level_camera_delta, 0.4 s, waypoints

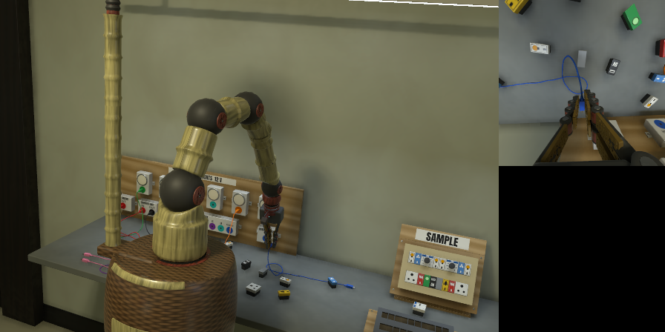R 158 844 1816, 9 97 22, -93 0 36, 11. Base. Camera 968, 2 27 96, 100 -8 0

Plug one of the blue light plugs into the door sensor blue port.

R455527587500500501489 B500500500
